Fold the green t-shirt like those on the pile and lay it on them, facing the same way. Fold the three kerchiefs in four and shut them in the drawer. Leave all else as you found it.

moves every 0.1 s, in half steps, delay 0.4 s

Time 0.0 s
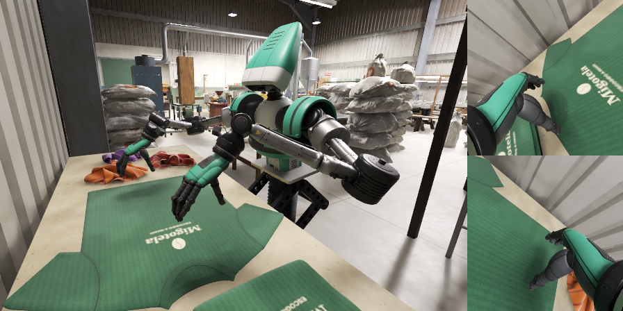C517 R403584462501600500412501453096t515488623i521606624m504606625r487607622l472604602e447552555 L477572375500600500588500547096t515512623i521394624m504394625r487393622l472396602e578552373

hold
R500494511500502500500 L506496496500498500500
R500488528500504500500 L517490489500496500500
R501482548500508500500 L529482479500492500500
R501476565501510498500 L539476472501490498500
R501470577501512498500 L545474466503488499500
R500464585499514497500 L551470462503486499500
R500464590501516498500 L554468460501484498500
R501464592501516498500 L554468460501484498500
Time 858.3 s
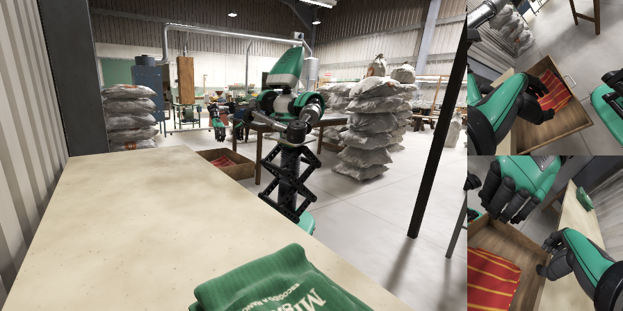C517 R480584610495600495546498411037t515521624i521572625m504572625r487573622l472575609e495543711 L518584615503600505547503412036t515479624i521427625m504427625r488427621l472426609e577554527

Rt521562457i505546474m500560480r496555483l490537485
Rt495551461i503523482m501543475r497542480l492532483
Rt484530478i501509490r498522486l495523483
Rt489510494i499499501m500506494l498511490
Rt496494506i493478518m499481513r500493506l499504497
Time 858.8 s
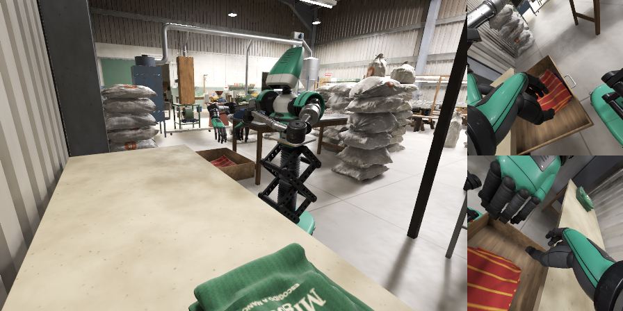C517 R480584610495600495546498411046t563553612i524618617m504609629r486597623l469585608e495543711 L518584615503600505547503412036t515479624i521427625m504427625r488427621l472426609e577554527

Rt495479513i490444529m499427518r502455517l501484511
Rt485466512i493419521m501400485r505414497l510439513
Rt473457503i498430506m503420456r507416459l516421484
Rt471462494m502465458r506451446l513442461
Rt480475495i500487497l509478464
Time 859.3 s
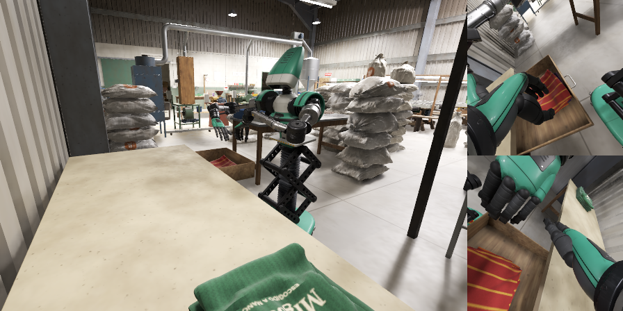C517 R480584610495600495546498411020t557599579i522628611m504639614r483633608l460621588e495543711 L518584615503600505547503412036t515479624i521427625m504427625r488427621l472426609e577554527

Rt490490496i500497499m500498493l504497485
Rt496496498i500498500m500500495l501500494
R503506499t498497498
R504518500l500500497
R509532499503500499500t499499499
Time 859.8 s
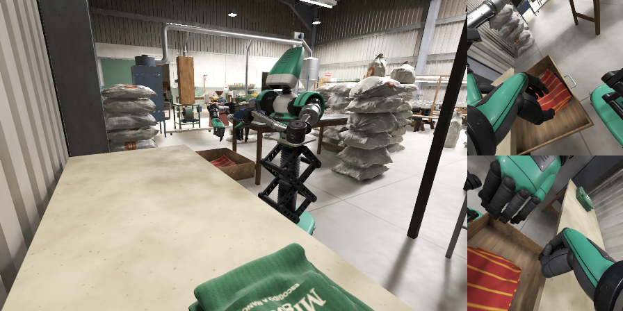C517 R480584610495600495546498411000t524547583i517550625m506543579r490540567l477539564e495543711 L518584615503600505547503412036t515479624i521427625m504427625r488427621l472426609e577554527

R511544500503500497500
R513552499
R513560499503500499500
R513564501503498497500
R511564500
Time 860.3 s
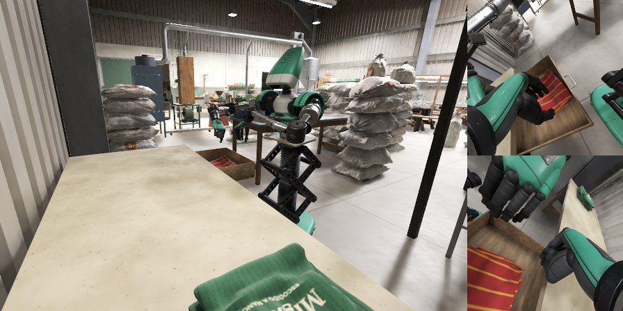C517 R481589609496600496546498411000t521544580i517548625m506544575r490540566l478539560e495545711 L518584615503600505547503412036t515479624i521427625m504427625r488427621l472426609e577554527

R511564498503500497500
R511564498503500497500
R510566502
R508564501501500498500
R506560500
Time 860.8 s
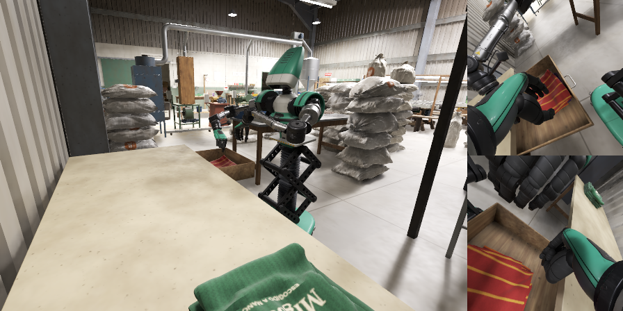C517 R485606609498600498547499412000t521544580i517548625m506544575r490540566l478538560e496551709 L518584615503600505547503412036t515479624i521427625m504427625r488427621l472426609e577554527

R506556500
R506548500
R504538501
R502524501
hold
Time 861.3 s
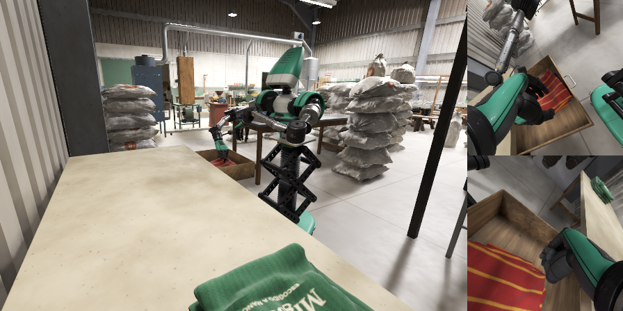C517 R487622609501600500547500412000t521544580i517548625m506544575r490540566l478538560e497556707 L518584615503600505547503412036t515479624i521427625m504427625r488427621l472426609e577554527

hold
hold
hold
hold
hold
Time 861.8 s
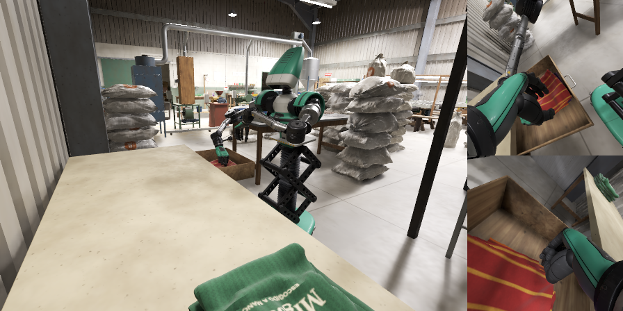C517 R488630609500600500547499412000t521544580i517548625m506544575r490540566l478538560e498560706 L518584615503600505547503412036t515479624i521427625m504427625r488427621l472426609e577554527

hold
R501504498
R501510498
R502516501
R501520503
R500524500
R500524500
R500524500
R500526500
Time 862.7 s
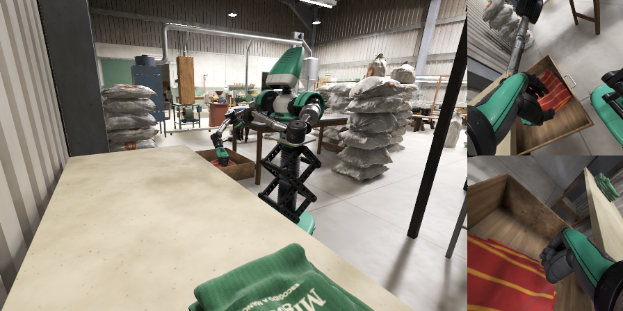C517 R488633609500600500547499412000t521544580i517548625m506544575r490540566l478538560e499561705 L518584615503600505547503412036t515479624i521427625m504427625r488427621l472426609e577554527

R500524500
R500520500
R499516502
R500512500
R500506500
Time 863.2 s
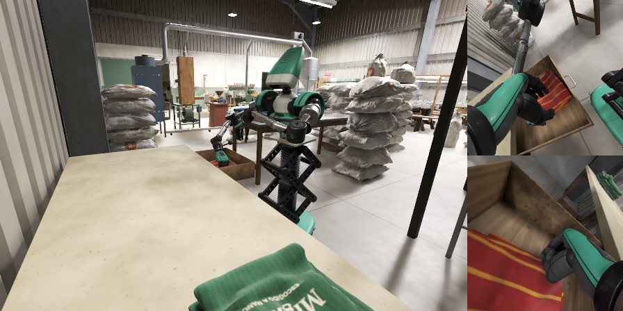C517 R488640609501600500547499412000t521544580i517548625m506544575r490540566l478538560e500564703 L518584615503600505547503412036t515479624i521427625m504427625r488427621l472426609e577554527

hold
hold
hold
hold
R500502500
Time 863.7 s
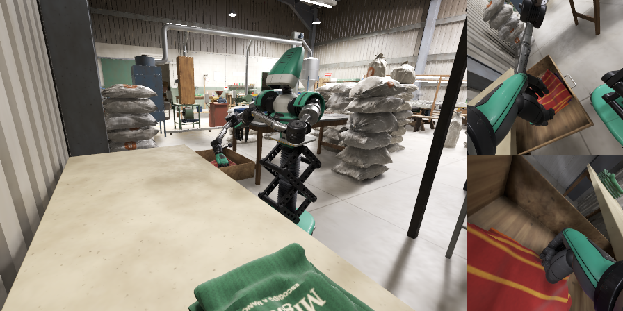C517 R488643609500600499547499412000t521544580i517548625m506544575r490540566l478538560e500565702 L518584615503600505547503412036t515479624i521427625m504427625r488427621l472426609e577554527

hold
R498502499
R496502499
R494502498
R493502497
R491502496
R489502496
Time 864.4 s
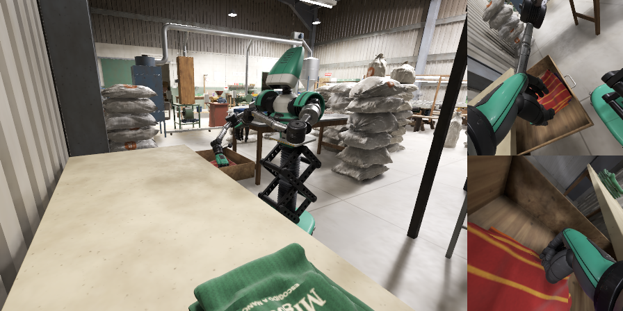C517 R487644609500600499547499412000t521544580i517547624m506544575r490540566l478538560e500565702 L518584615503600505547503412036t515479624i521427625m504427625r488427621l472426609e577554527

R491500496
R493500495
hold
hold
hold
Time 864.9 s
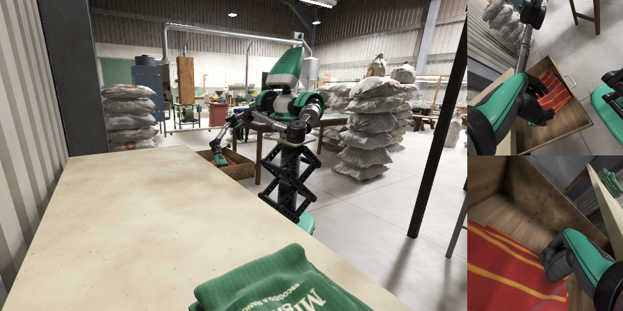C517 R485644608501600499547499412000t521544580i518547624m506544575r490540566l478538560e500565701 L518584615503600505547503412036t515479624i521427625m504427625r488427621l472426609e577554527

hold
Ri499501500
R498502499
Ri499500500
R494500500
R492500499
R491500496i499502500
R491500495
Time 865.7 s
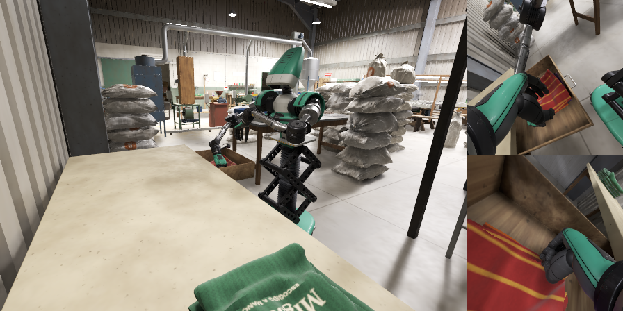C517 R485644607500600499547499412000t521544580i517547624m506544575r490540566l478538560e500566699 L518584615503600505547503412036t515479624i521427625m504427625r488427621l472426609e577554527

R491500495
R491500496i498506502
R491500496i498507502
R493500497i499501500
Ri499504501
